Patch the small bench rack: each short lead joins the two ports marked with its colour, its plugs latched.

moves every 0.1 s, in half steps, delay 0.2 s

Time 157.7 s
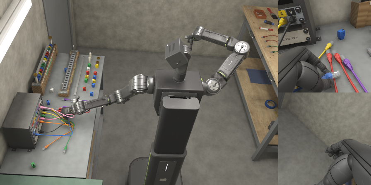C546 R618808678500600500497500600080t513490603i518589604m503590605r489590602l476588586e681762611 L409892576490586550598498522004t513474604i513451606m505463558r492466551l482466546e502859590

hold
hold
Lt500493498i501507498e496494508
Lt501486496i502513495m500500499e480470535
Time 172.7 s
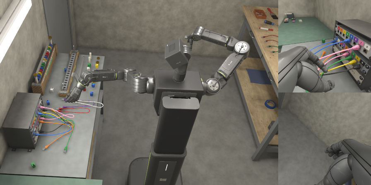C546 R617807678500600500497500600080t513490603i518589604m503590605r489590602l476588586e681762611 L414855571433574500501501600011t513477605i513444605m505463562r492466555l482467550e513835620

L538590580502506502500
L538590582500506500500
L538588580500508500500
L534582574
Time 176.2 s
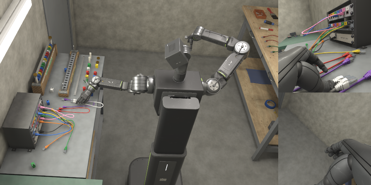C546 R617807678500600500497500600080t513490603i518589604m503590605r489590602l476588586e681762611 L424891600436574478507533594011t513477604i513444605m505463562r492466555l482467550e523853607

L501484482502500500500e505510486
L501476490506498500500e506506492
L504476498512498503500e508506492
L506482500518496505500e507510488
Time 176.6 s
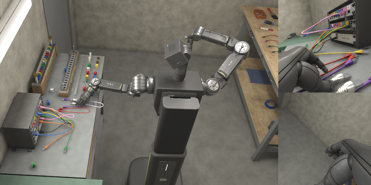C546 R617807678500600500497500600080t513490603i518589604m503590605r489590602l476588586e681762611 L423891597436574478507534594011t513477605i513444605m505463562r492466555l482467550e524856604

L510488499526494507500e511514483
L512490497532494506500e513514481
L512492497536494506500e513514479
L512494497536494506500e513516479
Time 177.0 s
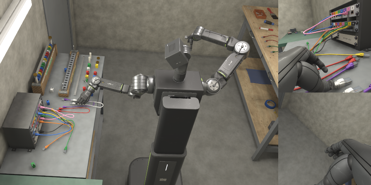C546 R617808678500600500497500600080t513490603i518589604m503590605r489590602l476588586e681762611 L424888596435574483505526596011t513477604i513444605m505463562r492466555l482467550e525857602

L510494499532494506500e509514481
L508496498526494507500e507512484
L506496500
hold
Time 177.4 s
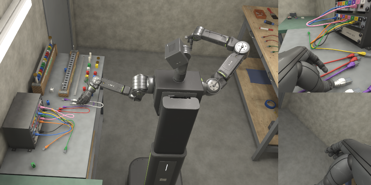C546 R617808678500600500497500600080t513490603i518589604m503590605r489590602l476588586e681762611 L426887597433574495501507600011t513477604i513444605m505463562r492466555l482467550e527860599

hold
hold
L486508499500502500500e481506489
L470518500
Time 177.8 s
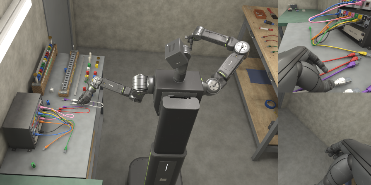C546 R617807678500600500497500600080t513490603i518589604m503590605r489590602l476588586e681762611 L426886597432573499499500600011t513477604i513444605m505463562r492466555l482467550e528860597

L458524500500504500500e460498498
L456528500e463490512
L464526500e471486518
L474524499502502498500e479488515
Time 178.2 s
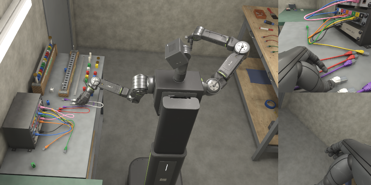C546 R617807678500600500497500600080t513490603i518589604m503590605r489590602l476588586e681762611 L422889597432573500500501600011t513477604i513444605m505463562r492466555l482467550e524861596

L486514499e487492511
hold
hold
L500500498t500497500i500501500
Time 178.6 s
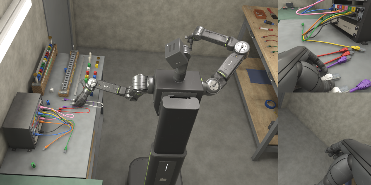C546 R617808678500600500497500600080t513490603i518589604m503590605r489590602l476588586e681762611 L418893598432573501501500600011t513477604i513444605m505463562r492466555l482467550e520859598

Lt500495500i500504500
Lt500495500
Lt500495500i501504500
Lt500495500i501504500
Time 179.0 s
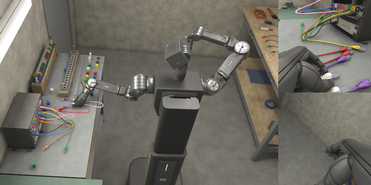C546 R617807678500600500497500600080t513490603i518589604m503590605r489590602l476588586e681762611 L418893598432574501501500600007t513474605i513446605m505463562r492466555l482467550e520859599

Lt500499500i500501500
Lt501492497i501508497m500500499r500500499
Lt501484494i502516494m500500497r500500497l500500498
L500496498t502478490i503520491
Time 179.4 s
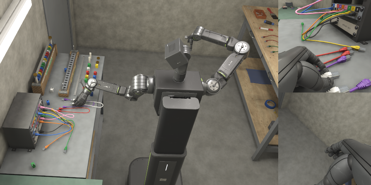C546 R617807678500600500497500600080t513490603i518589604m503590605r489590602l476588586e681762611 L418893598432574501501500600003t513471605i513448606m505463562r492466555l482467550e520859599

L500484498m500500497
L500470498500500502500i501520491m500500497r500500498l500500498
L502450498i493516493r500500498
L502434498t506483493m500500497r500500498l500500498
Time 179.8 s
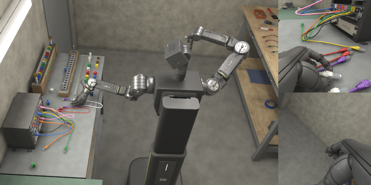C546 R617807678500600500497500600080t513490603i518589604m503590605r489590602l476588586e681762611 L417892598432574501501500600000t510468603i525453604m505463559r492466553l482467548e520859599

L502410498500500504500i499519491r500500498l500499498e512470541
L500392498e511462550
L498376496500500504500t509481493m500500498r500500498l500499498e507456554
L496368492500502504500e499444560
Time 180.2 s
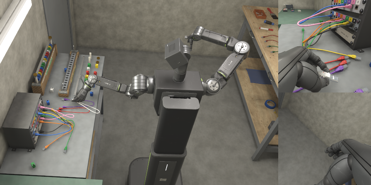C546 R617807678500600500497500600080t513490603i518589604m503590605r489590602l476588586e681762611 L418881598431573501502500600000t505468603i514450605m506463555r492466550l482466545e521857602

L489366485500504500500e487440559
L479370475498506496500t508479491i504520491m500499498r500499499l500499499e471440552
L468382456498508494500
L459398436500508492500
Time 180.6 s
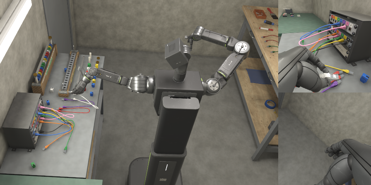C546 R617808678500600500497500600080t513490603i518589604m503590605r489590602l476588586e681762611 L416861597431572503503499600000t507470604i513450605m506463554r492466548l482465544e521849611

L451426410500504492500
L450452390r499499499
L451478374500498498500
L453494368500494500500
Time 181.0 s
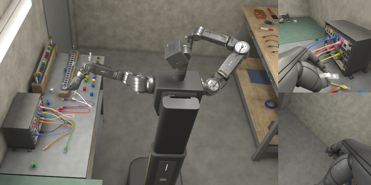C546 R617808678500600500497500600080t513490603i518589604m503590605r489590602l476588586e681762611 L410845587434575505507500600001t507469604i513450605m506462552r492465548l482465543e512841616

L455504364
L457508362500492500500
L457510360500492500500
L457510362500492500500
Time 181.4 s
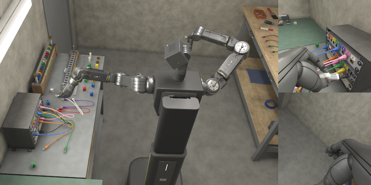C546 R617807678500600500497500600080t513490603i518589604m503590605r489590602l476588586e681762611 L402844566435576503505500600001t508469604i513450605m506462552r491465547l482464543e500840611

L457510364500492500500
L459512370500492500500
L464526380
L466544392500494502500
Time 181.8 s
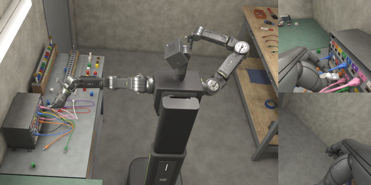C546 R617807678500600500497500600080t513490603i518589604m503590605r489590602l476588586e681762611 L395846545435576501500499600001t508470604i513450605m506462552r491465547l482464543e487840603

L471566407
L476582419500494500500e481524441
L480588431e489526445
L483586439500496500500
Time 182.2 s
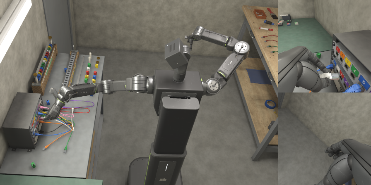C546 R617807678500600500497500600080t513490603i518589604m503590605r489590602l476588586e681762611 L389854528434576499498499600001t508470604i513450605m506462552r491465547l482464543e479841593

L487572451
L492556462
L497536476
hold
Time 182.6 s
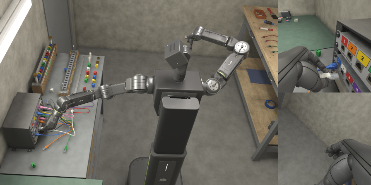C546 R617807678500600500497500600080t513490603i518589604m503590605r489590602l476588586e681762611 L386865520435576498496499600001t508470604i513450605m506462552r491465547l482464543e477844585

hold
hold
hold
hold
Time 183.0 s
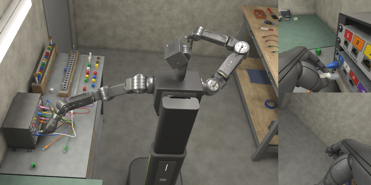C546 R617807678500600500497500600080t513490603i518589604m503590605r489590602l476588586e681762611 L385870517435576497496500600001t508470604i513450605m506462552r491465547l482464543e476845582

hold
hold
Lt506479491r500499500
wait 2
L500498498506492504500t505481493i503518493
L498498498512486505500t505483494i503516494
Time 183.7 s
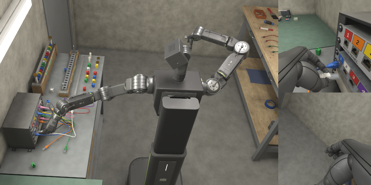C546 R617807678500600500497500600080t513490603i518589604m503590605r489590602l476588586e681762611 L385870517435576497495500600001t508470604i513450605m506462552r491464547l482464543e476845582

L496496498519482509500t505485495i503515494
L496496498521480509500t504486496i502514495
L494496498521480509500i501513495
L494496498521480509500t504487496
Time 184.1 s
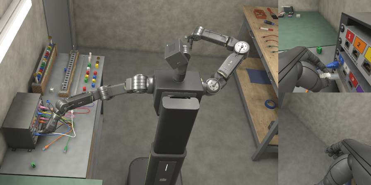C546 R617807678500600500497500600080t513490603i518589604m503590605r489590602l476588586e681762611 L385870517433574497490494599001t508470604i514450605m506462552r491464547l482464543e475844582

L494496498i502512496
L494496498508492504500
L496498498t504487496
L498498498
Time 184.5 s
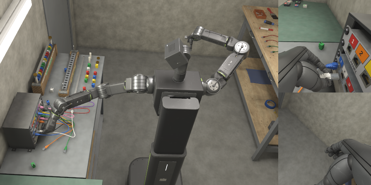C546 R617807678500600500497500600080t513490603i518589604m503590605r489590602l476588586e681762611 L383869517430571498480483597002t508470604i513450605m506462552r491464547l482464543e472840583

Lt503488496i502512496
hold
hold
hold
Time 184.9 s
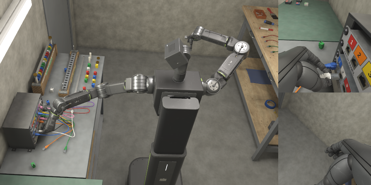C546 R617807678500600500497500600080t513490603i518589604m503590605r489590602l476588586e681762611 L382869517430571498479482596002t508470604i513450605m506462552r491464547l482464543e471839582

L500498496500504498500
L498498496
L498498496498504498500
L496498498
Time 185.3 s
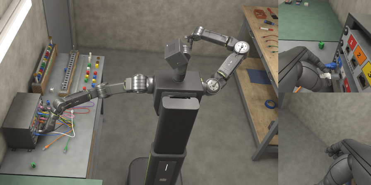C546 R617807678500600500497500600080t513490603i518589604m503590605r489590602l476588586e681762611 L382869517430571498479482596002t508470604i513450605m506462552r491464547l482464543e471839582

L494498498
L492498498
L490498499
L488498499
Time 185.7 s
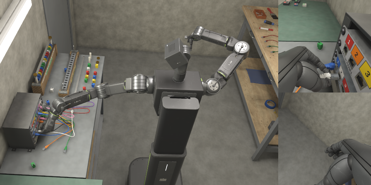C546 R617807678500600500497500600080t513490603i518589604m503590605r489590602l476588586e681762611 L381869517430572499481483597002t508470604i513450605m506462552r491464547l482464543e471839581

L488498499
L486498497
L486498497
L488500497
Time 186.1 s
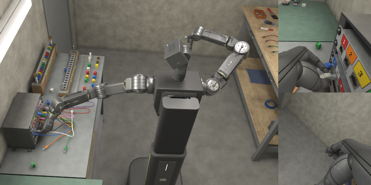C546 R617807678500600500497500600080t513490603i518589604m503590605r489590602l476588586e681762611 L380869517430572499481483597002t508470604i513450605m506462552r491464547l482464543e470838580

L496500498
L504500498
L500500498
L500500498
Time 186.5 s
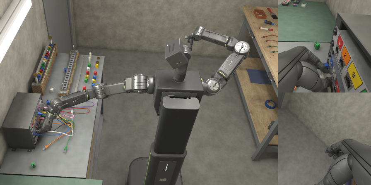C546 R618808678500600500497500600080t513490603i518589604m503590605r489590602l476588586e681762611 L378869517430572498480483597002t508471604i513451605m506462552r491464547l482464543e469838579

hold
hold
hold
hold
L506496498t501494498i501505498
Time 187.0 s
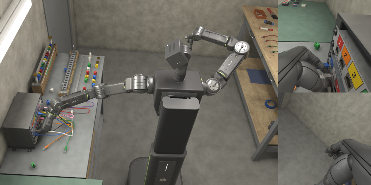C546 R617807678500600500497500600080t513490603i518589604m503590605r489590602l476588586e681762611 L378869517430572498481483597002t508471604i513451605m506462552r491464547l482464543e469838579

L514488497t500501500i501500500
L524476501502502500500i500499500
L534462504500506500500t500501500i499498500
L539456512498512500500t500502500i499498500
L537454522494522500500t501505500i499495500m500500502r500500501l500500501
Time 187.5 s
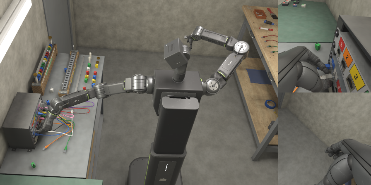C546 R617807678500600500497500600080t513490603i518589604m503590605r489590602l476588586e681762611 L380867517430572499481483597004t508472604i514449605m506462552r491464547l482464543e470838580

L536452534492530500500t503505500i500496500m500501506r500500503l501503503
L534446542490538501500t504503500m500501504r500501503l500501503
L536440546488544503500i500499500m500501506r500502505l501502504
L539440550486548503500t502500500m500499503r500501503l500501503
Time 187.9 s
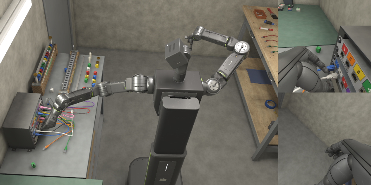C546 R617808678500600500497500600080t513490603i518589604m503590605r489590602l476588586e681762611 L386860521431572505493486599010t510477604i513445605m506463556r491464549l482466545e473839586

L543448552486550503500m500499503r500500503l500501503
L543460552486550503500m500500502r500500502
L541472554488550503500e544540502
L539484554488550503500r500500501l501500501e544542494
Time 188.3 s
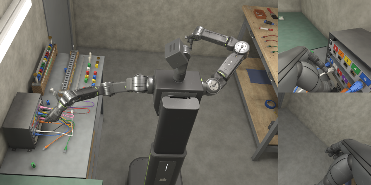C546 R617807678500600500497500600080t513490603i518589604m503590605r489590602l476588586e681762611 L392851530433572517518493598011t512477604i513445605m506462560r492465553l482467549e479843590

L539490552488550501500m499500501r500500501
L541494552486550501500
L541496552486550501500m500500501
L541498554488548503500r500501501
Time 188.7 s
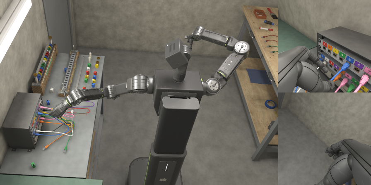C546 R617807678500600500497500600080t513490603i518589604m503590605r489590602l476588586e681762611 L398848539438573530544500590011t512477604i513444605m505463561r492466555l482467550e486849590

L539500554488548503500
L539504554488550503500m500500501
L539512552488550501500
L537520552488550503500e544540466
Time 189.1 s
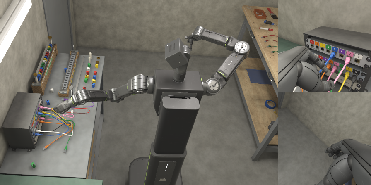C546 R617807678500600500497500600080t513490603i518589604m503590605r489590602l476588586e681762611 L404848547446575538563507577011t512477604i513444605m506463562r492466555l482467550e493855589

L535526548488546501500e561564407
L534530546490544501500e566566382
L536538544490542501500e566554388
L536552546490544501500e564538421
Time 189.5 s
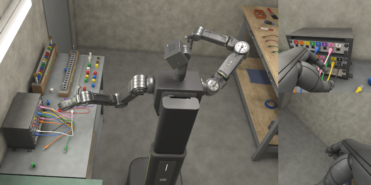C546 R617808678500600500497500600080t513490603i518589604m503590605r489590602l476588586e681762611 L410851557457578546583513554010t512477604i513444605m505463563r492466556l482467550e500861583

L537572550490546501500e565528446
L537596552488546501500e570522460
L532610546490542501500e570516468
L526614535492532500500e563512475
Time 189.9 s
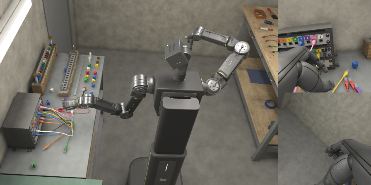C546 R617807678500600500497500600080t513490603i518589604m503590605r489590602l476588586e681762611 L416858564467580550592516535010t512477604i513444605m505463563r492467556l482467550e510869568

L519606521496522500500e549508483
L511590509
L506564504
L502538500
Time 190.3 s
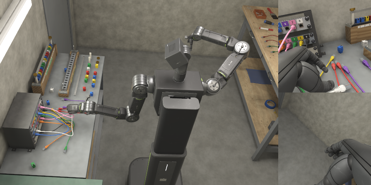C546 R617808678500600500497500600080t513490603i518589604m503590605r489590602l476588586e681762611 L420877571478583551597518514010t512477604i513444605m505463563r492467556l482467550e521871564

hold
hold
hold
hold
